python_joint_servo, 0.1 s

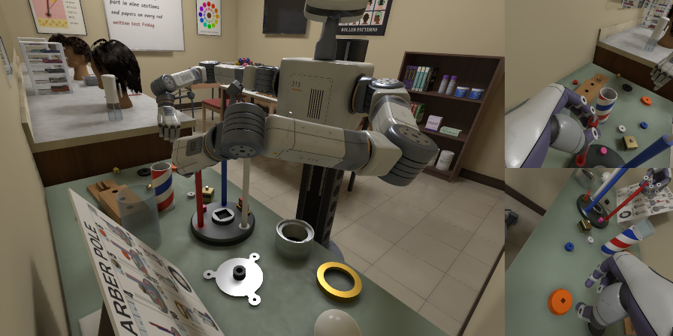R joints 97 92 -102 112 116 -59 -59, 420 -379 107, 7 -3 -100, 37 93 0, 15, tips 15 25 124, 16 68 125, 6 43 74, -10 40 66, -22 39 59. L joints 79 27 -70 70 119 -65 2, 594 -6 211, -51 -48 -71, -68 74 -1, 7, tips 17 -35 124, 24 -56 124, 6 -58 124, -10 -43 56, -22 -42 51. Torso joints 576. Base. Camera 932 446 470, -69 -58 -44, -66 75 5
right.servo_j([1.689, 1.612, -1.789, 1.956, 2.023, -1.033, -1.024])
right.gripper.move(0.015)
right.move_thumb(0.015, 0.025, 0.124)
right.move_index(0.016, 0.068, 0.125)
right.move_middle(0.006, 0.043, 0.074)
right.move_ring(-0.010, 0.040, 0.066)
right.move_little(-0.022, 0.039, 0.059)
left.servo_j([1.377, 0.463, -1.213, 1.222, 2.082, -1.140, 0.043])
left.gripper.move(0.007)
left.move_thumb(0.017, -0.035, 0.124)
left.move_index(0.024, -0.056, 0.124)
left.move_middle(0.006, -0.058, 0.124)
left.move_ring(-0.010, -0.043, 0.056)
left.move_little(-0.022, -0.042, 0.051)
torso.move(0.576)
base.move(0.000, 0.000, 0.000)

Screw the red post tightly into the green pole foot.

right.move_thumb(0.015, 0.026, 0.124)
right.move_index(0.015, 0.068, 0.125)
right.move_middle(0.006, 0.044, 0.073)
right.move_ring(-0.010, 0.041, 0.066)
left.servo_j([1.380, 0.459, -1.213, 1.210, 2.088, -1.153, 0.039])
left.gripper.move(0.000)
left.move_thumb(0.017, -0.058, 0.115)
left.move_index(0.022, -0.046, 0.120)
left.move_middle(0.005, -0.048, 0.120)
left.move_ring(-0.011, -0.042, 0.056)
